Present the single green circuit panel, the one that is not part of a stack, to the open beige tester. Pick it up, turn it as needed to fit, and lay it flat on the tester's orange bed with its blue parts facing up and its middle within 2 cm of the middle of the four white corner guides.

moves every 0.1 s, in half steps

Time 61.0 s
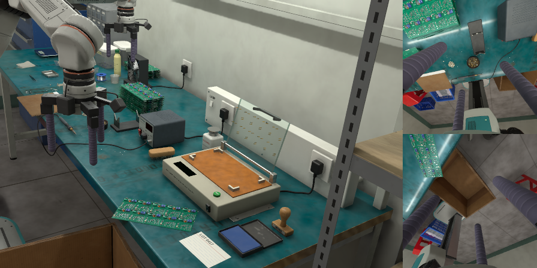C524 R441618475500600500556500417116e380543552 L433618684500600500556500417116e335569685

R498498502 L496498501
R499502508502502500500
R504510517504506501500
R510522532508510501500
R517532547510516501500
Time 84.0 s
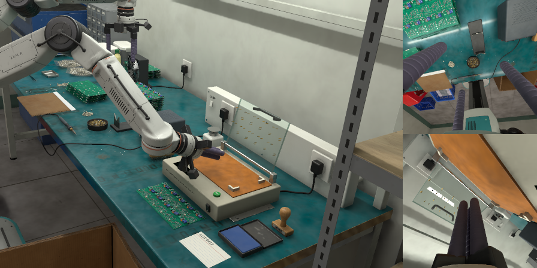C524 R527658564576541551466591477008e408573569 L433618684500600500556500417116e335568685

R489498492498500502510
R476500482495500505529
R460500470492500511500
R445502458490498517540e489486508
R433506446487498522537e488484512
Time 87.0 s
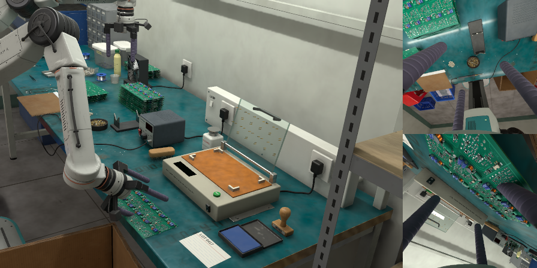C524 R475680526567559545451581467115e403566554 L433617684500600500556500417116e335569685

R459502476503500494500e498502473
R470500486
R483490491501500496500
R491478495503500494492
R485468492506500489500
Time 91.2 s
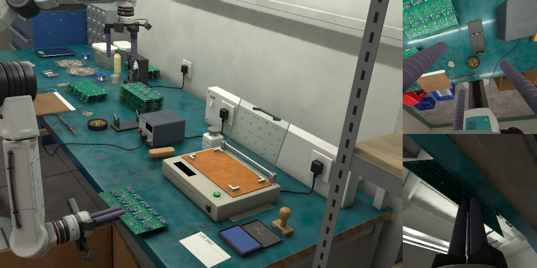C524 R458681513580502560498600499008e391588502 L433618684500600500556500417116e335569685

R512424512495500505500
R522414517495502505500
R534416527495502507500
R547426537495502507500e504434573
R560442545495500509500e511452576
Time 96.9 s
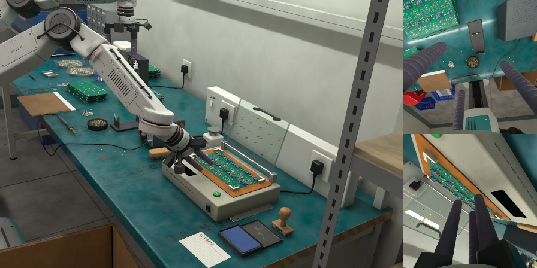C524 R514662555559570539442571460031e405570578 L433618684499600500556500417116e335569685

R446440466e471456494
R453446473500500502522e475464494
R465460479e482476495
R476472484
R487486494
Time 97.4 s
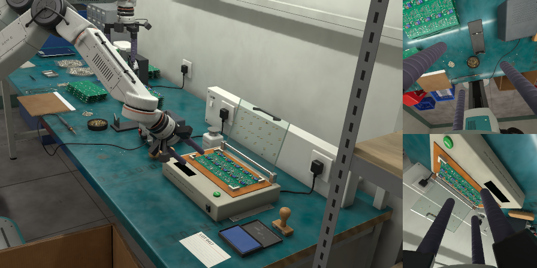C524 R505651549559571539441571461060e398560577 L433618684500600500556500417116e335569685

hold
hold
hold
hold
hold
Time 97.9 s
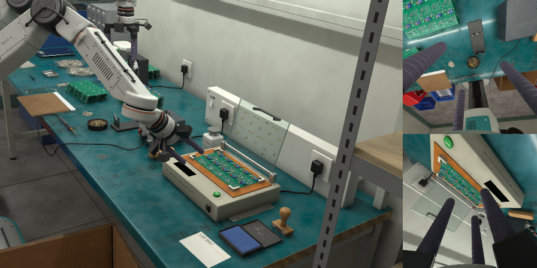C524 R505651549559571539441571460060e397559577 L433618684500600500556500417116e335569685

hold
hold
hold
hold
hold
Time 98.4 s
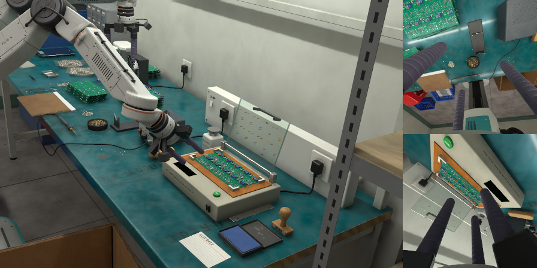C524 R505651549559571539441571460060e397559577 L433618684500600500556500417116e335569685

done
